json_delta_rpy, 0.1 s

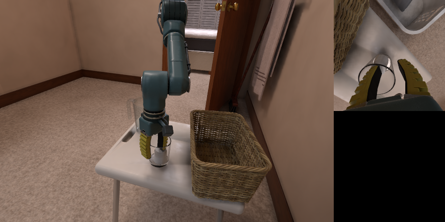R 382 66 486, 0 0 -100, 87 -50 -1, 46. Base. Camera 805 215 871, -86 -23 -46, -28 96 4

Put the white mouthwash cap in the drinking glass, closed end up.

{"arm": {"grip": 0.49}}
